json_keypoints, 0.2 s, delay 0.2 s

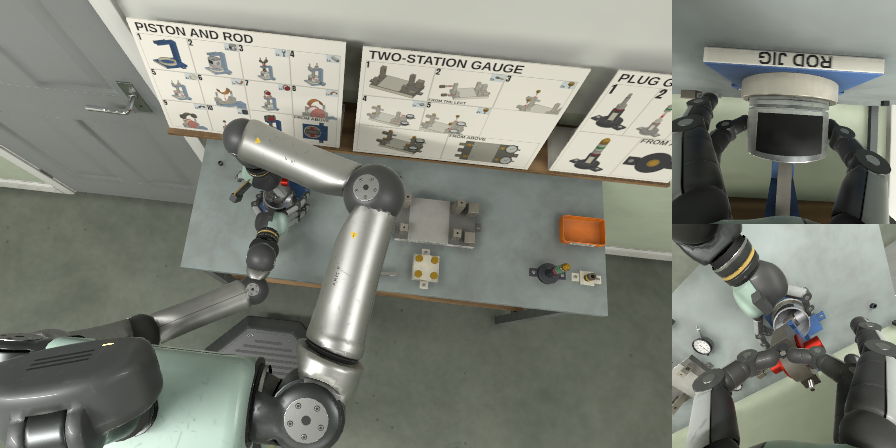R 536 -55 218, 0 1 -100, 50 86 1, 7, tips 0 -14 129, 23 78 145, 0 11 131, -23 79 145. L 567 -60 55, 87 -2 -49, 2 100 1, 77, tips 0 52 145, 23 -78 145, 0 -43 144, -23 -77 145. Base. Camera 160 -266 1307, 27 3 -96, 11 -99 0
{"right": {"points": [535.9, -55.8, 337.6, 529.3, -66.7, 217.5, 542.9, -43.5, 217.6], "thumb": [0.0, -14.1, 129.0], "index": [23.0, 77.7, 145.0], "middle": [0.0, 10.6, 130.5], "ring": [-23.0, 78.7, 144.7]}, "left": {"points": [463.2, -58.1, 114.8, 568.6, -11.7, 55.7, 566.3, -108.7, 55.0], "thumb": [0.0, 51.8, 144.7], "index": [23.0, -77.5, 145.1], "middle": [0.0, -42.9, 144.4], "ring": [-23.0, -77.3, 145.0]}, "base": [0.0, 0.0, 0.000]}

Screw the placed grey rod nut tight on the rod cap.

{"right": {"points": [536.1, -56.5, 336.8, 529.0, -67.7, 216.7, 543.5, -43.6, 216.9], "thumb": [0.0, -15.1, 129.0], "index": [23.0, 78.6, 144.9], "middle": [0.0, 11.6, 130.5], "ring": [-23.0, 77.3, 145.5]}, "left": {"points": [463.2, -58.2, 115.3, 568.3, -19.2, 56.1, 566.3, -101.3, 55.4], "thumb": [0.0, 36.9, 144.5], "index": [23.0, -78.1, 145.3], "middle": [0.0, -22.1, 140.6], "ring": [-23.0, -77.4, 144.9]}, "base": [0.1, 0.2, 0.000]}
